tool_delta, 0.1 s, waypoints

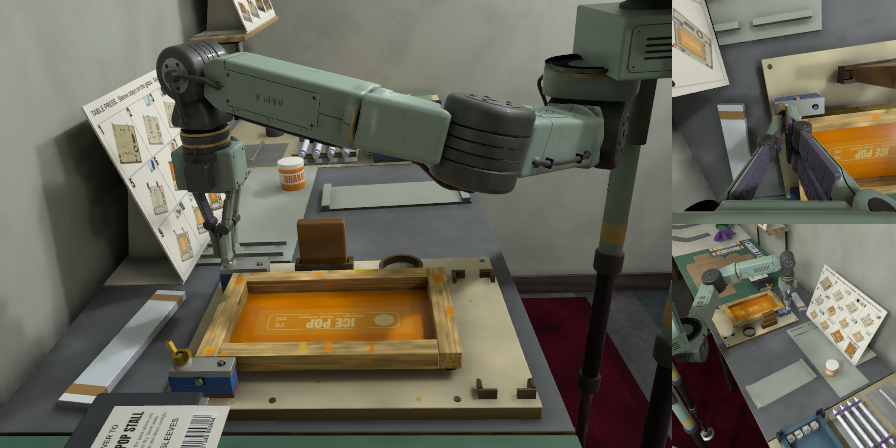R -185 361 729, 0 100 0, 98 0 -20, 3. Base. Camera 454, -3 42 91, 100 7 0

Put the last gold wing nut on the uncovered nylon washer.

R500500503500500499532 B500500500
